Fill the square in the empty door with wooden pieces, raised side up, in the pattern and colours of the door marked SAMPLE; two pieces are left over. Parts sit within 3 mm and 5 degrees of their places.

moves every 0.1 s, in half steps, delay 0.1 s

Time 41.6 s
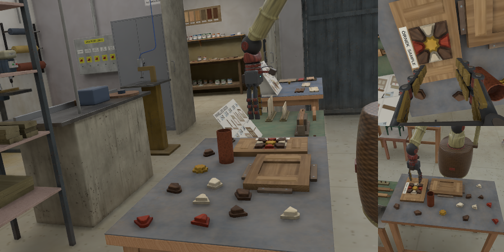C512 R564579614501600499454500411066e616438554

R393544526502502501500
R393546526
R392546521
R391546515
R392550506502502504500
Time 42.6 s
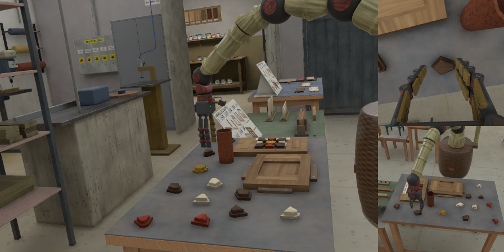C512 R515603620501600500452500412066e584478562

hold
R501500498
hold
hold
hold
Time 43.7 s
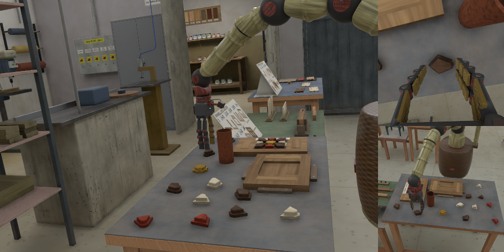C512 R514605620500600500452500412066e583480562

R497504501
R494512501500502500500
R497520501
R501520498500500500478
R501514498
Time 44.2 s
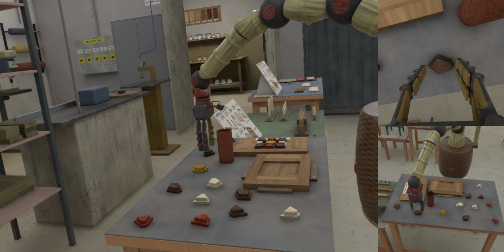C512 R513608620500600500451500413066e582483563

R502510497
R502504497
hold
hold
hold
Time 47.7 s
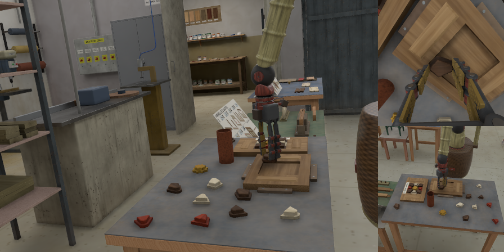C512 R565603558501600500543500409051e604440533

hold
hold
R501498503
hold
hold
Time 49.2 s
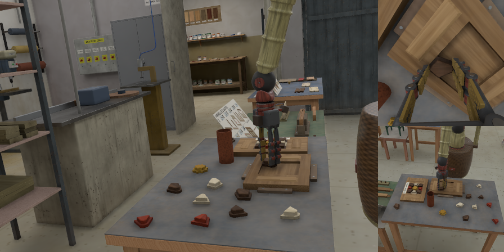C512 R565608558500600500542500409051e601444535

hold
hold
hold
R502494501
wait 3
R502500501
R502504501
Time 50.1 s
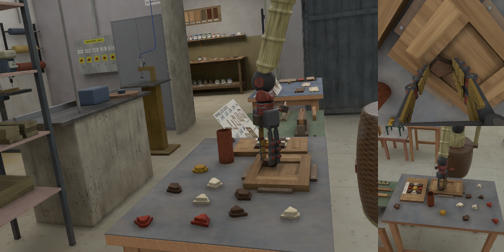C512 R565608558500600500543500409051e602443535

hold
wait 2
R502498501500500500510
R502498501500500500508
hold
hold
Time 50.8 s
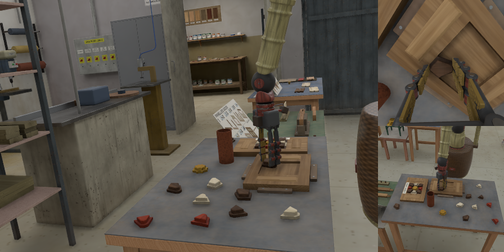C512 R565609558500600500543500410051e601444535

R503498499
hold
hold
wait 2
R503488499
R501478498
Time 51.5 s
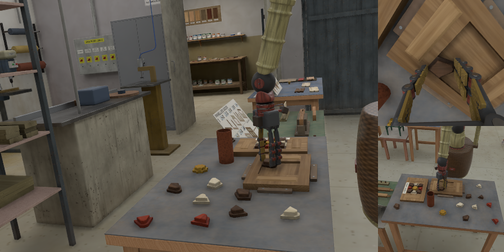C512 R565609558500600500543500410059e601444535

R499466497
R495462494500502500482
R478466483
R458474466500502500500
R431484448500504500500
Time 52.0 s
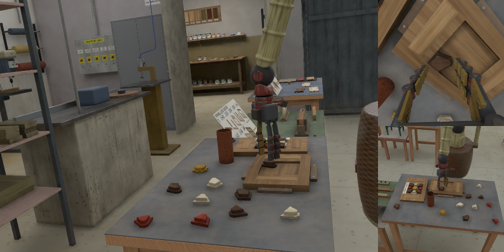C512 R563602556500600500542500409059e604439532

R414492434500506500500
R404498425500508500500
R401498421499508502500
R400498423499508502500
R402496424499506502500
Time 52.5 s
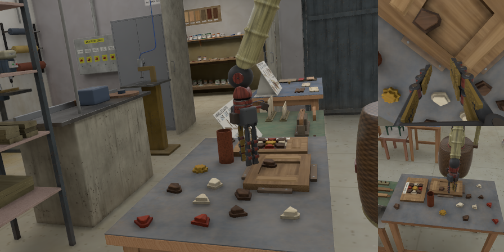C512 R541600540501600501537501407041e593442521

R402498424499506502500
R400496423498508503500
R400498423498508503500
R400496423499508502500
R400498423499506502500
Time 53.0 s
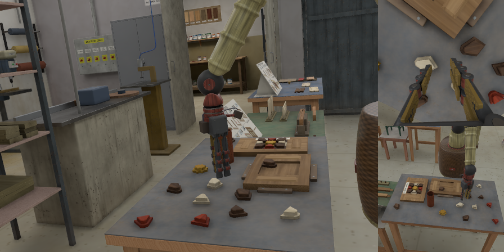C512 R515600519500600501530501405041e581450509

R399498424499506502500
R401498425498508503500
R402496424498508503500
R402496424499508502500
R400500423499506502500
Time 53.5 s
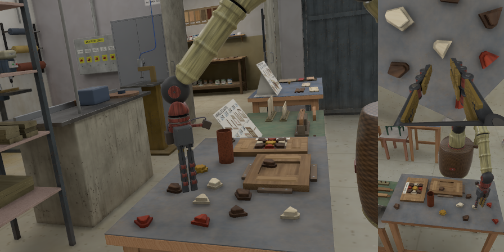C512 R491601501501600501525500403041e569462498

R404506425501506503500
R409510428501506503500
R426512442498506503500
R446514459498504503500
R470512477
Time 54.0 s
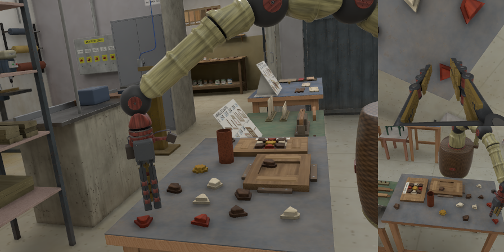C512 R464603480501600501519501402041e557484487

R490506490499502502500
R500500500
hold
hold
hold
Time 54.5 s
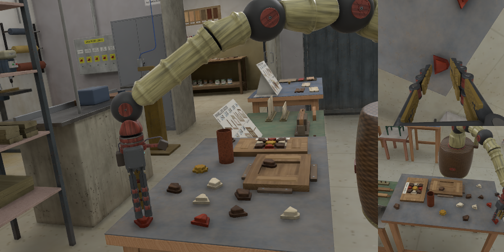C512 R460605477500600500517500401041e555490486

hold
hold
R505496503
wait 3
R501502498502500501500
R499510494
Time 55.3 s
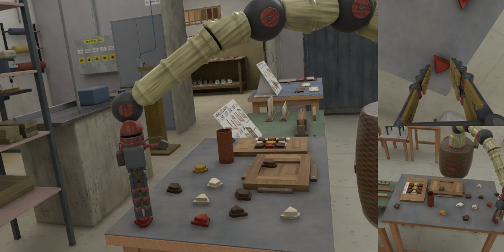C512 R460605477500600500517500401041e555490486

R501518496
R501518498499500502478
R503514502
R503508502
R504502501
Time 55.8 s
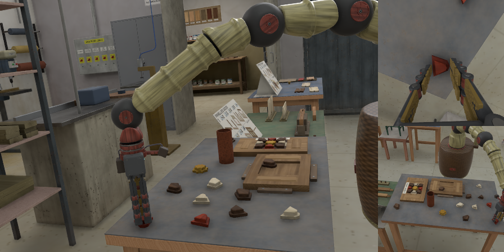C512 R459610476500600500517500401041e555494485

hold
hold
hold
hold
hold
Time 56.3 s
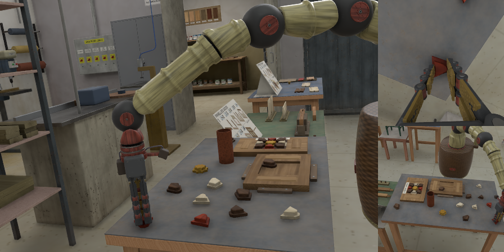C512 R459611476499600500517500401026e555495485

R504484501
R504472501
R508456503
R519450508500506500500
R535448519500516500500
R559454530501528498500
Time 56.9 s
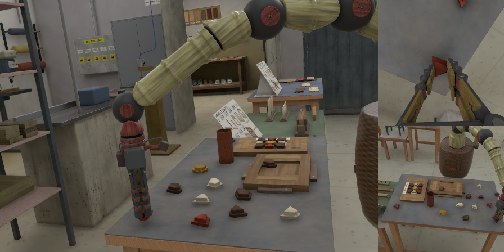C512 R460604477499600500516500401026e556488486

R583470545501540498500
R602484552500548500500
R613494558498552499500
R615496559499554497500
R615496559499554497500
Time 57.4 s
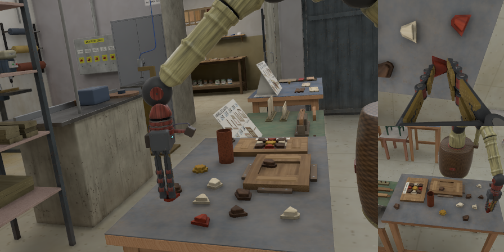C512 R481598488498600500480500402026e567465492

R615496559501554498500
R615496559501556498500
R615496559501556498500
R615496559499554497500
R615496559499554497500
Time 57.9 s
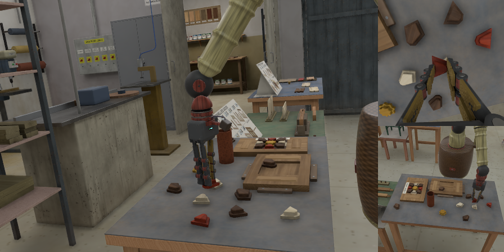C512 R510598503499600501436500423026e580450500

R615496559501554498500
R613496558501554498500
R613496558500554500500
R615496559500554500500
R615496559501554498500
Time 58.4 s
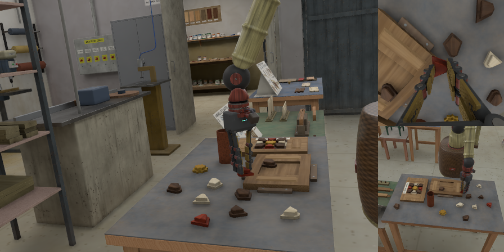C512 R539598518499600500408499462026e594440508

R613496558501554498500
R613498558501556498500
R613500558501554498500
R604506554501550498500
R589512546501542498500
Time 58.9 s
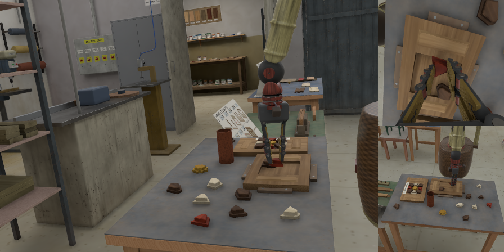C512 R568598533499600500401499510026e608433518

R562516533501530498500
R537516520501518498500
R517514511
R507508504
R502502501
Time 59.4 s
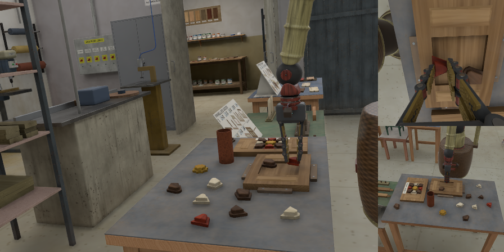C512 R582603541500600500406500534026e612435524

R501500498500500500500
R503498499
hold
hold
R500502500
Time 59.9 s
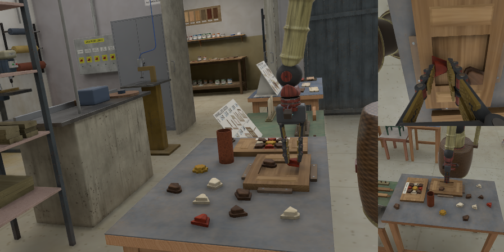C512 R582603541500600501406500534026e611435525

R500508500
R500510500
R500506500
R502506501
R503510499
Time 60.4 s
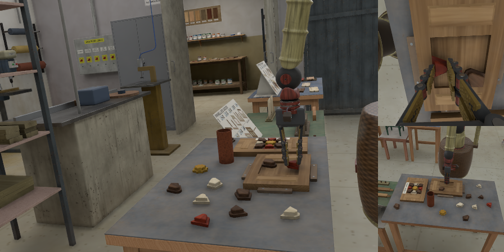C512 R582606541500600501406500534026e609437525

R504512501499500502500
R506508499
R504502501
hold
R503498499
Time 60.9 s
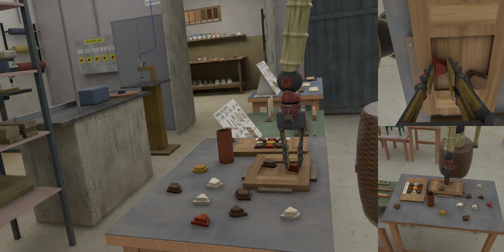C512 R582608541499600500406499534026e608439527

hold
hold
hold
R503498499500500500510
R503498499500500500508
hold
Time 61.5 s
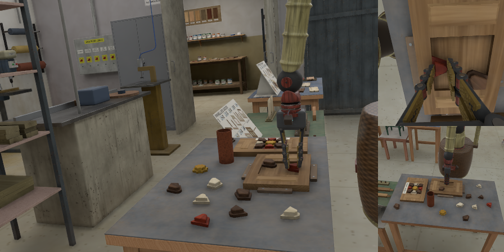C512 R582608541499600500406499534026e608439526

hold
hold
hold
hold
hold
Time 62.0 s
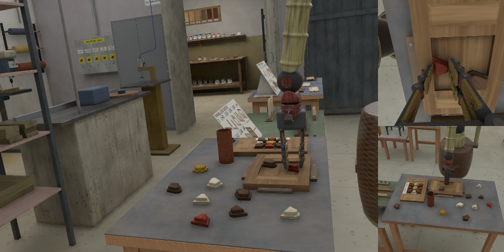C512 R582608541499600500406499534034e608439526

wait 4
R500498500
hold
hold
hold
R503488499
R503480499
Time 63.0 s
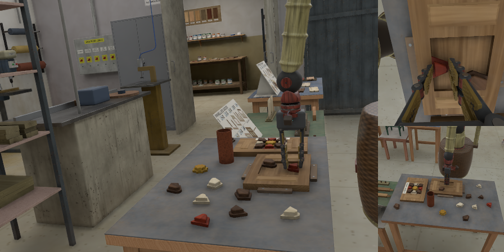C512 R582609541500600500406499534034e608439526

R501470498
R500466493500502500509
R492468473500504500500
R487474448500508500500
R477484419500512500500
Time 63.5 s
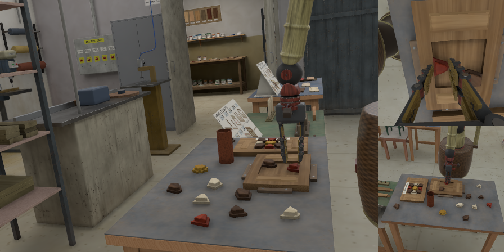C512 R581602537499600501407499536035e611434523

R469492399500516500500
R467498385498518499500
R464498382497518501500
R465498380497518501500
R467498381497518501500
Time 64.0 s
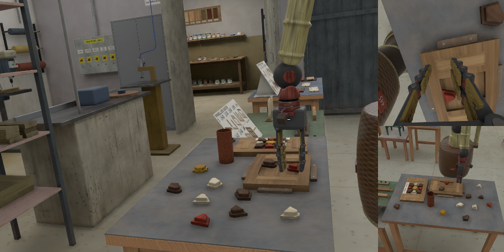C512 R572600510500600501413499549043e607433506

R465500380497520501500
R464502382497520501500
R466506383497518501500
R469510389497518501500
R474514407497516501500
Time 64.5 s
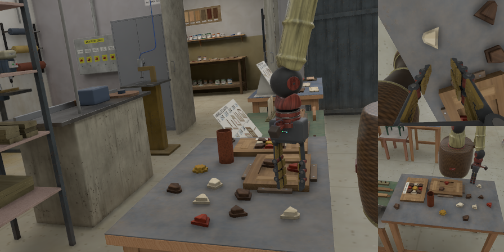C512 R563602479500600502422499562043e603435487

R481516432496512502500
R490512462
R497508483
hold
hold
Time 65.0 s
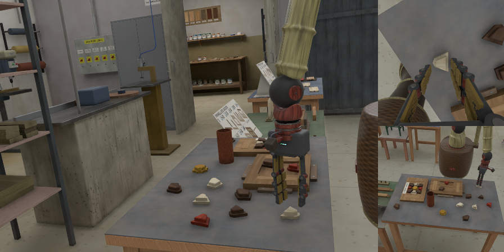C512 R559605466500600501426499568043e599439477

hold
hold
R501504498500502500500
R499512497
R499520497
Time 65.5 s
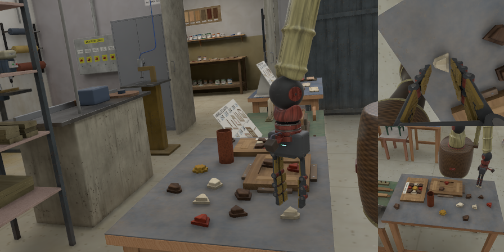C512 R559606466500600500427500568043e598440477

R500520500500500500477
R502516501
R503510502
R504504501
hold
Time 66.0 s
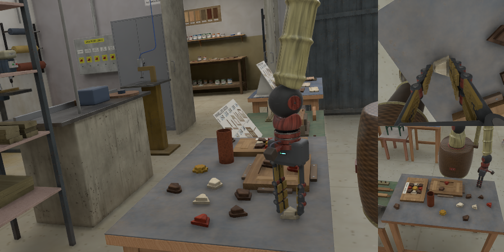C512 R559611466500600500427500568034e595444476

hold
hold
hold
hold
R502486501500500500504
R502474501
